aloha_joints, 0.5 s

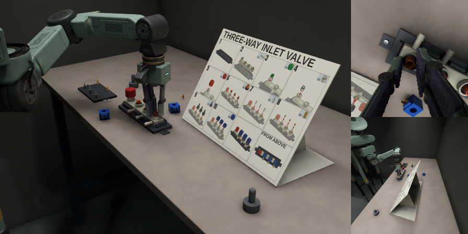R joints -52 102 77 123 73 94 79, 605 -80 910, 0 0 -100, -46 89 0, 20. Torso joints 619. Base. Camera 84 -993 1391, 49 76 -44, 83 -55 -2
[-0.902, 1.776, 1.343, 2.150, 1.277, 1.646, 1.384, 0.16, 0.619, 0.000, 0.000, 0.000]

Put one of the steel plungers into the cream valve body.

[-0.929, 1.800, 1.283, 2.134, 1.225, 1.684, 1.408, 0.16, 0.620, 0.000, 0.000, 0.000]
